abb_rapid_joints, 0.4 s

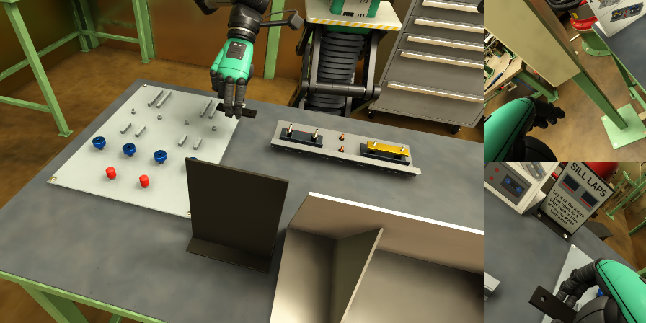R joints 12 50 -12 118 28 -74 39, 495 -308 78, 7 -1 -100, 98 -17 7, 19, tips 15 31 124, 24 66 125, 6 65 125, -10 43 56, -22 42 51. L joints -4 46 51 123 63 -102 -4, 352 481 229, 0 0 -100, -100 0 0, 96, tips 15 12 123, 21 -106 124, 4 -106 125, -13 -107 122, -28 -104 102. Torso joints 284. Base. Camera 1056 -263 457, -72 -3 -69, -10 99 6
T_ROB_R: MoveAbsJ [12.5,50.5,-11.7,118.5,28.1,-74.2,39.5], vmax, fine, tool0;
T_ROB_R: g_MoveTo 19.5;
T_ROB_R: Set_thumb [15.5,30.9,124.2];
T_ROB_R: Set_index [23.6,65.6,125.2];
T_ROB_R: Set_middle [6.4,65.2,125.0];
T_ROB_R: Set_ring [-10.0,42.6,56.0];
T_ROB_R: Set_little [-21.7,41.7,51.2];
T_ROB_L: MoveAbsJ [-3.9,45.6,50.8,122.6,62.9,-102.0,-4.3], vmax, fine, tool0;
T_ROB_L: g_MoveTo 96.0;
T_ROB_L: Set_thumb [15.0,12.0,123.1];
T_ROB_L: Set_index [21.1,-105.6,124.2];
T_ROB_L: Set_middle [4.0,-106.2,125.3];
T_ROB_L: Set_ring [-12.6,-106.9,121.5];
T_ROB_L: Set_little [-28.1,-104.4,102.2];
Set_torso [283.5];
Set_base [0.0,0.0,0.0];

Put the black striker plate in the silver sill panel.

T_ROB_R: MoveAbsJ [20.5,39.0,-25.6,122.4,15.1,-85.3,46.6], vmax, fine, tool0;
T_ROB_R: g_MoveTo 4.8;
T_ROB_R: Set_thumb [15.4,39.9,121.2];
T_ROB_R: Set_index [23.6,61.6,124.2];
T_ROB_R: Set_middle [6.4,60.2,123.0];
T_ROB_R: Set_ring [-10.5,42.1,56.5];
T_ROB_R: Set_little [-21.3,41.7,51.2];
